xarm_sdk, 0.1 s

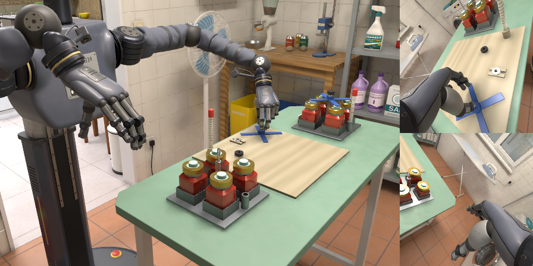R 489 -225 287, 1 0 -100, 94 34 0, 96, tips 15 -12 123, 21 106 124, 4 106 125, -13 107 122, -28 104 102. L 438 506 60, 0 -1 -100, -68 74 0, 36, tips 15 -21 125, 24 -73 126, 6 -73 125, -10 -40 66, -21 -39 60. Base. Camera 990 -634 557, -54 74 -39, 81 59 -1
right.set_servo_cartesian([489.3, -224.7, 287.1, 179.7, 0.1, 109.8])
right.set_gripper_position(850)
right.move_thumb(14.9, -12.0, 123.1)
right.move_index(21.1, 105.6, 124.2)
right.move_middle(3.9, 106.3, 125.3)
right.move_ring(-12.5, 106.7, 121.6)
right.move_little(-28.2, 104.4, 102.2)
left.set_servo_cartesian([438.1, 505.9, 59.5, -179.7, -0.4, -137.5])
left.set_gripper_position(323)
left.move_thumb(15.3, -21.3, 124.6)
left.move_index(23.6, -73.0, 125.6)
left.move_middle(6.2, -72.5, 125.5)
left.move_ring(-10.0, -40.0, 66.0)
left.move_little(-21.3, -39.1, 59.6)
base.move(0.0, 0.0, 0.0)

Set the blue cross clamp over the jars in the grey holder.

right.set_servo_cartesian([489.7, -225.0, 286.9, 179.7, 0.2, 109.8])
left.set_servo_cartesian([430.1, 528.0, 52.4, -179.8, 0.1, -133.0])
left.set_gripper_position(325)
left.move_thumb(15.4, -21.0, 124.6)
left.move_index(23.6, -73.0, 125.9)
left.move_middle(6.2, -72.7, 125.8)
left.move_little(-21.2, -39.4, 59.6)
